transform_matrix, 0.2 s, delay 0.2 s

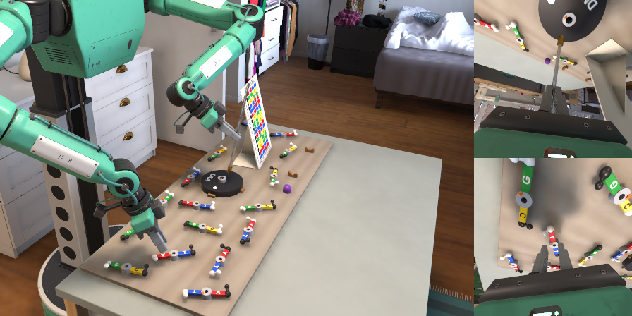R 536 -383 65, 30 22 -93, -58 81 0, 21. L 554 7 194, 66 35 -67, -47 88 0, 7. Base. Camera 1040 -1094 770, -35 81 -48, 91 41 3
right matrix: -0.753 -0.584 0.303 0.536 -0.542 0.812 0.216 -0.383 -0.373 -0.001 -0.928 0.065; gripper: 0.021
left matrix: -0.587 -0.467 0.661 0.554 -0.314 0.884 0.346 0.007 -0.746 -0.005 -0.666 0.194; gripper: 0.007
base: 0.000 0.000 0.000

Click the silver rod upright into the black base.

right matrix: -0.753 -0.584 0.303 0.536 -0.542 0.812 0.216 -0.382 -0.373 -0.002 -0.928 0.065
left matrix: -0.421 -0.640 0.643 0.518 -0.352 0.768 0.534 -0.005 -0.836 -0.001 -0.549 0.189; gripper: 0.000
